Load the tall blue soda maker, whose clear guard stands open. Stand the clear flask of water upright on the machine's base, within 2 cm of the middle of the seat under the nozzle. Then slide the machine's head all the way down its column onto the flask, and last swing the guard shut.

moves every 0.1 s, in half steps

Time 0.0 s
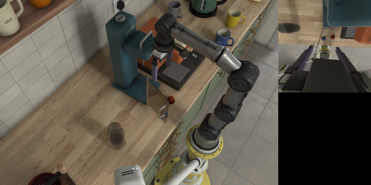C556 R521700407500600500564500577080e579655366

hold
R498502496502498501500
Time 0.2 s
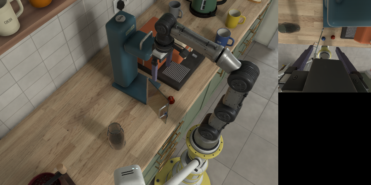C556 R521700407500600500564500577080e579655366

R493502492501494503500
R485506482503488506500
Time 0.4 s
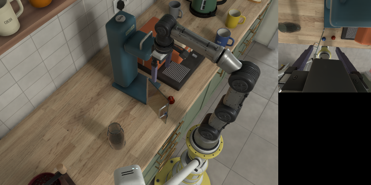C556 R520700405498600501562501579080e580655366

R475510472507482508500
R465514460507476511500
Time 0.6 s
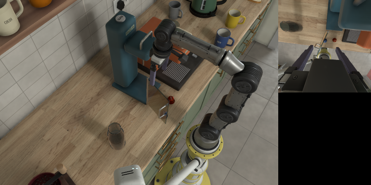C556 R517701402495600503555500583080e582655365

R460516452507472516500
R457518450506470517500
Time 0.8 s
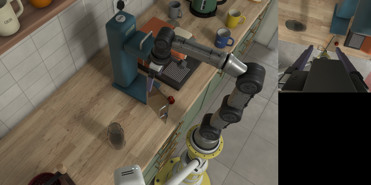C556 R512703396488599505546501589080e584655365

R454516447506470517500
R454516444505470519500
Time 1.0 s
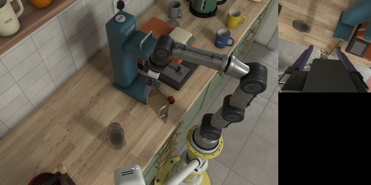C556 R507705390481598506535501594080e587656365

R452518443505470519500
R450518442504470521500
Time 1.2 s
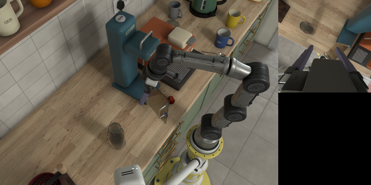C556 R502707384474596506524501597080e589656366

R449518439503472523500
R449524439503472523500
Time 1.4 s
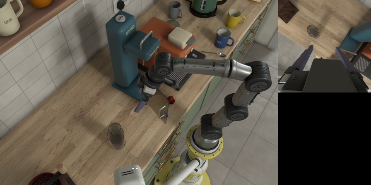C556 R496710377465594504514501599080e590656367

R449530439502474524500
R451542445500476528500
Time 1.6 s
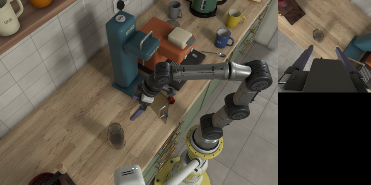C556 R490713371456590501504500600080e591657368

R452554450501480531500
R460562461499486530500
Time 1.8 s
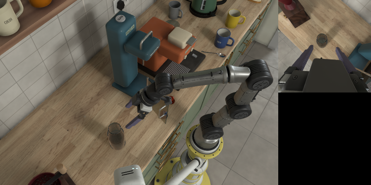C556 R485720366446584499497500600080e591657369

R468566475498492529500
R479558488499496522500
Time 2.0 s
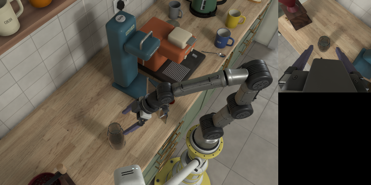C556 R482727364438579497495500600080e591658370

R489538496499498513500
R496520500501500507500
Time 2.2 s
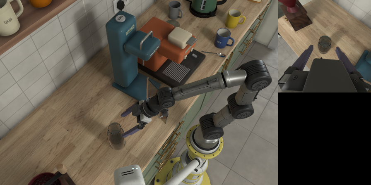C556 R481730363435576496494500600080e591658370

hold
R500500500499500502500
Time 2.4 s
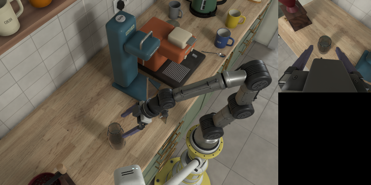C556 R481731363434575497494500600080e591658370

hold
hold
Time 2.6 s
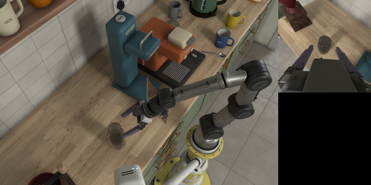C556 R481731364434575496494500600080e591658370

R500502500
R496512500
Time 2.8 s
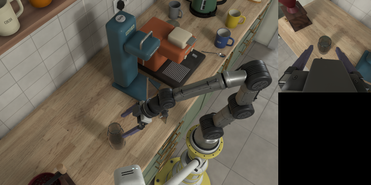C556 R481731364434575496494500600080e591658370

R489524499
R476544498
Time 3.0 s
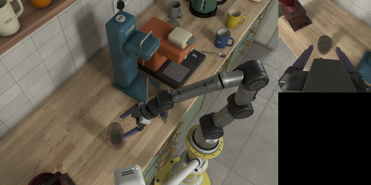C556 R479734363434575496495500600080e589658370

R467560497
R466566499
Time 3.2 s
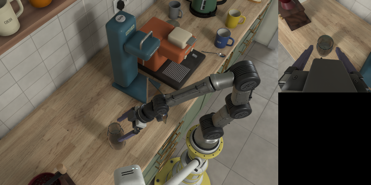C556 R476742363434575496494500600080e582658369

R467562497
R469560498
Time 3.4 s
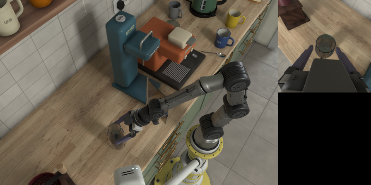C556 R472748363434575496495500600080e574659369

R471556498
R478542499
